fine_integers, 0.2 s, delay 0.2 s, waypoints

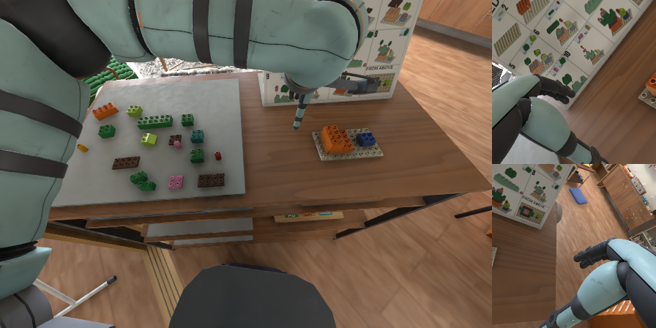R 448 -367 287, -8 3 -100, 90 -42 -8, 81, tips 13 -10 103, 18 89 104, 3 90 105. L 535 -59 111, 0 0 -100, -100 -2 0, 81, tips 13 10 103, 20 -88 104, 5 -89 105. Base. Head 7 43. Camera 211 9 382, 52 9 -85, 12 -99 -3
44811,-36723,28651,-25907,-16515,711,8060,1267,-1036,10330,1782,8899,10428,340,8963,10528,53466,-5876,11051,-22392,22014,-48,8060,1259,1005,10338,1961,-8800,10424,518,-8887,10526,0,0,0,1218,7479

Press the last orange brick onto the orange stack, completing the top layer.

44756,-36788,28691,-25896,-16492,715,8060,1258,-1031,10331,1784,8896,10429,337,8960,10529,54423,4457,10523,-21658,22833,59,8060,1271,1018,10363,1955,-8806,10420,490,-8921,10516,0,12,-1,1358,7457
